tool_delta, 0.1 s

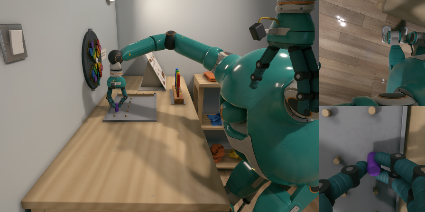R -213 392 1073, -4 100 1, -100 -4 -2, 6, tips 0 -12 145, 12 11 146, -12 10 147. L 238 132 433, 0 100 0, -25 0 97, 126, tips 0 75 145, 12 -74 147, -12 -74 147. Base. Camera 441, 0 35 94, 100 0 0

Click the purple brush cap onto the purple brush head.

R499500483500500500494t500512495i500492497m500491496 B500500500
